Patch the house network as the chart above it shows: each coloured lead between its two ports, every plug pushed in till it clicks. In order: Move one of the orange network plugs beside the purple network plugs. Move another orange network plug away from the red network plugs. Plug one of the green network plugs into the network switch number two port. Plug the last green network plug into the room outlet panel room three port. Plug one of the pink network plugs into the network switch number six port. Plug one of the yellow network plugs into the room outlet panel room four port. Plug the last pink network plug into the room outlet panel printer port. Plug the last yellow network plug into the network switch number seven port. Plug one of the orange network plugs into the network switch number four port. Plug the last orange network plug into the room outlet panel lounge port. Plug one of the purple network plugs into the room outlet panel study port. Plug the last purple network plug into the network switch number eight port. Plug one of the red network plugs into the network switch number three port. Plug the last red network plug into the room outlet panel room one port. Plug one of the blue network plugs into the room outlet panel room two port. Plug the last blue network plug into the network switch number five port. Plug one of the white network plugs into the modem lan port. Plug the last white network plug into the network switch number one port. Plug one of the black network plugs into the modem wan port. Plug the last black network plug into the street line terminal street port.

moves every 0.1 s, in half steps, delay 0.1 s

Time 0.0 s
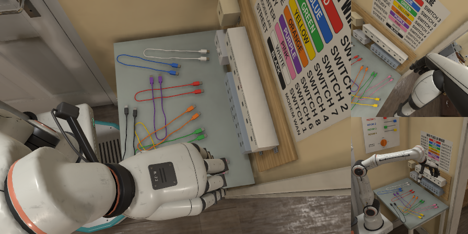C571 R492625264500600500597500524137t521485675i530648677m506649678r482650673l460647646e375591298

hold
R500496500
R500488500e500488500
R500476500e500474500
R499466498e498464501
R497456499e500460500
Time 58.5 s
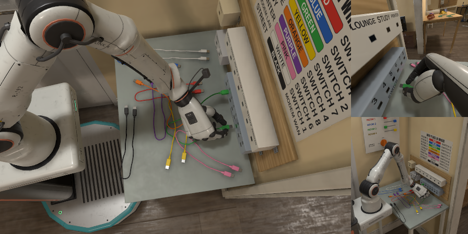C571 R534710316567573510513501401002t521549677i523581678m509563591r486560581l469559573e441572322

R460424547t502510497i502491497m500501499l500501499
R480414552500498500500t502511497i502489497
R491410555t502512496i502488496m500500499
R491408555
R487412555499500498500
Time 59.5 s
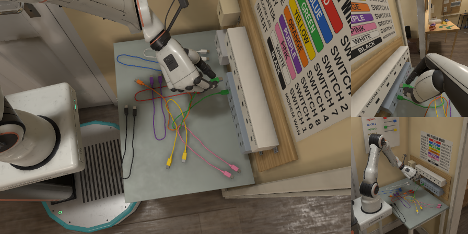C571 R524669342569572509516497401001t521550676i523580678m509564590r485561580l469560572e416555320

R535496510
R520500503
hold
Rt503511497i501491497m500500499
Rt502507499i500495499
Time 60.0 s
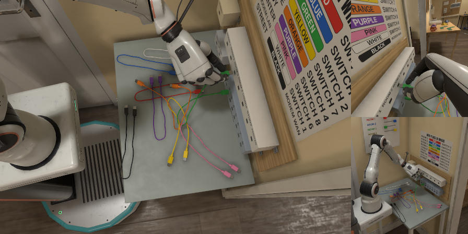C571 R531667346569572508516497401001t521550676i523580678m509564590r485561580l469560572e419557322

Rt502506499i500496499m500500501r500499501l501499501
Rm500499502
Rm500499503r500499502l501499502
Rt502505498
R499498498498500501500
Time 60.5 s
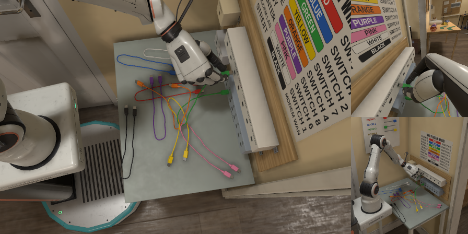C571 R531667346569572509516497401002t522550677i522582678m509563591r486560581l469559574e419557322

hold
hold
hold
hold
hold
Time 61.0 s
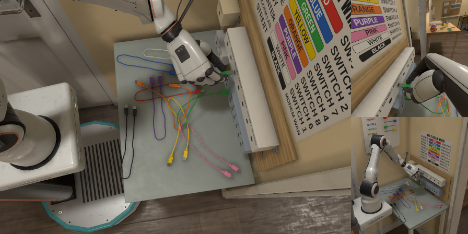C571 R531667346569572508516496401002t523550676i522582678m509563592r486560582l469559574e419557322

hold
hold
hold
hold
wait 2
Rt500505499m500500501
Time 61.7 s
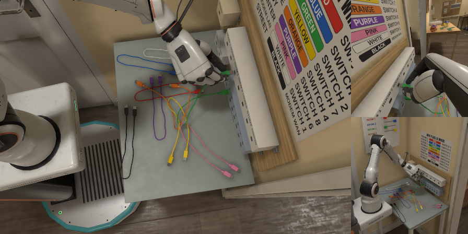C571 R531667346569572508516496401002t523550676i522582678m509563592r486560582l469559574e419557322

hold
R501496497501502506500
R502494499502504512500
R504494498504506516500t501506499i501494498
R504496498504504516500
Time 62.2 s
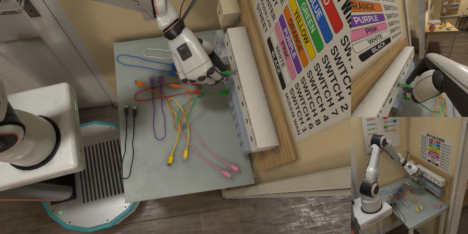C571 R531667346565576508514498401002t522550676i522582678m509563593r486560582l469559574e419557322

hold
Rt501505498m500500499
R497498499500500500500
hold
Ri501495499
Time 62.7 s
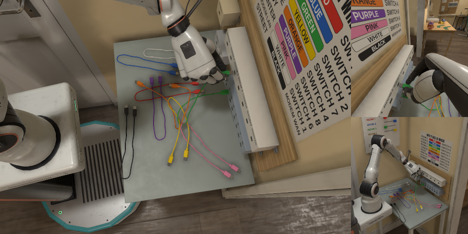C571 R531667346560580508513500401002t522549676i523581678m509563592r486560582l469559574e420557321

hold
hold
R498498496
R497498495
hold
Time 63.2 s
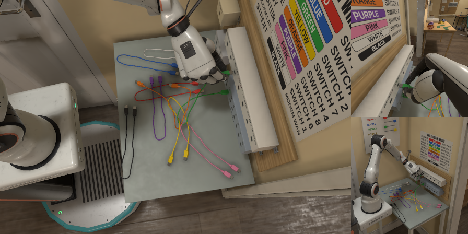C571 R531667346560580508513500401002t522549676i523581679m509563592r486560582l469559574e420557321

hold
hold
hold
hold
hold
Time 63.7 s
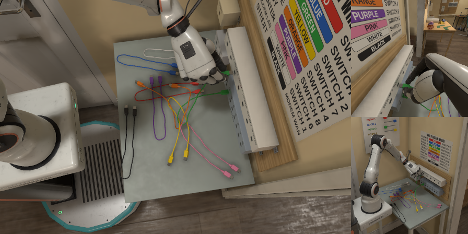C571 R531667346560580508513500401002t522549676i523581679m509563592r486560582l469559574e420557321

hold
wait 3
R499496498503504501500
R500496500504508503500
R502496499504508503500
R502496499504506503500
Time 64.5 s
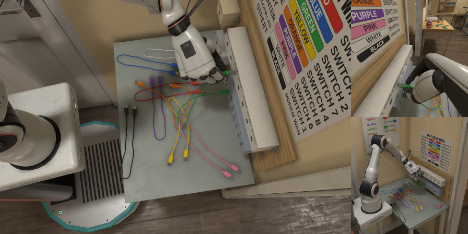C571 R531667346560580507510502400002t522549676i523581679m509563592r486560582l469559574e421558322

R504496498504504503500
R506496499t499502500i500497499
R506498499t498496502i499501501m499499514r500497512l501497510
R505498497t499499502i500499501
Rt500501501i500499501
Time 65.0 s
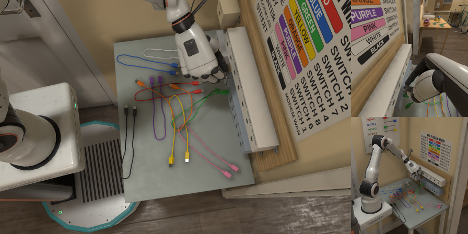C571 R533666346559581507507504400000t522554675i523576677m509562594r486559584l469557576e422558322

Rt500504500i500496500
R499498498t500505500
hold
Rt500504500i500499500
Rt500503499i501495499m500500499r500500499
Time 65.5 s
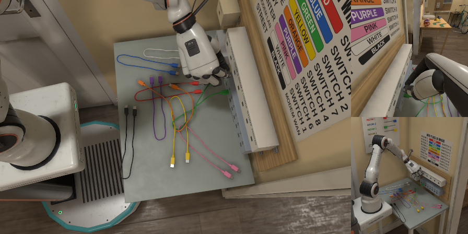C571 R534667346559581507507504400000t522556677i523575679m508562605r486557594l470555584e422559322

Rt500504498m500500496r500500496l500501497
Rt500504499m500499495l501500496
Rt500505499m500500495r500500496l501501496
Rm500500496r500501497l501501497
Rt500504499i500497499
